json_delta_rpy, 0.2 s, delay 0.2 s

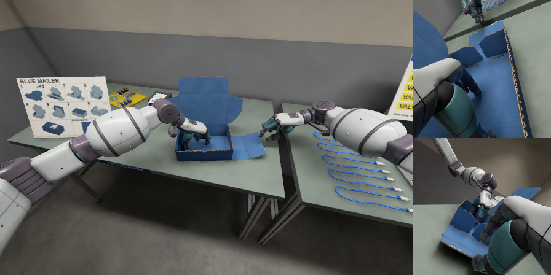R 734 -283 72, -1 56 -83, -1 83 56, 16, tips 21 32 153, 23 83 155, 9 54 93. L 721 43 22, 0 0 -100, -38 92 0, 53, tips 21 -7 153, 21 -106 154, 8 -54 92. Base. Camera 200 0 583, 72 0 -70, 0 -100 0

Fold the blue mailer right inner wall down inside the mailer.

{"right": {"position": {"x": 0.1, "y": 0.2, "z": 0.0}, "rotation": {"roll": 0.3, "pitch": -0.2, "yaw": 0.0}}, "left": {"grip": 0.43}}
